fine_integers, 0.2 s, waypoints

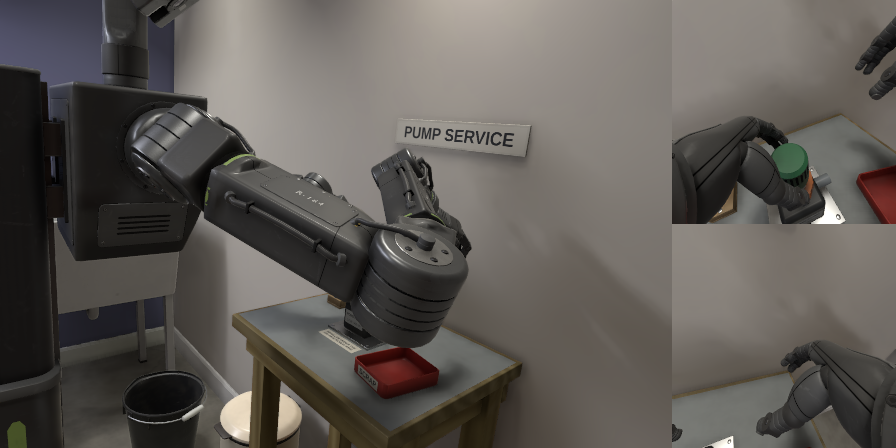R 527 -249 213, 31 40 -86, 79 -61 0, 70, tips 13 -2 104, 20 81 106, 5 80 105, -8 34 56, -18 33 50. L 497 -113 141, 2 -50 -86, -100 -5 0, 61, tips 13 -2 104, 20 -76 106, 5 -76 105, -8 -34 56, -18 -33 50. Camera -112 -748 421, 61 76 -21, 79 -61 9
52673,-24853,21323,-25436,-12461,-6865,6957,1266,-168,10447,1984,8066,10571,516,8031,10524,-840,3378,5564,-1828,3327,5012,49744,-11339,14147,19735,-18851,5330,6120,1275,-231,10443,1979,-7606,10562,518,-7614,10527,-831,-3377,5601,-1756,-3255,5040

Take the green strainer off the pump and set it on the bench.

52658,-24871,21292,-25436,-12463,-6861,6962,1279,-197,10443,1980,8080,10569,516,8048,10524,-845,3406,5577,-1809,3330,5022,49685,-11316,14157,19713,-18841,5340,5537,1275,-631,10443,1979,-7356,10562,518,-7214,10527,-844,-3399,5557,-1818,-3254,5034
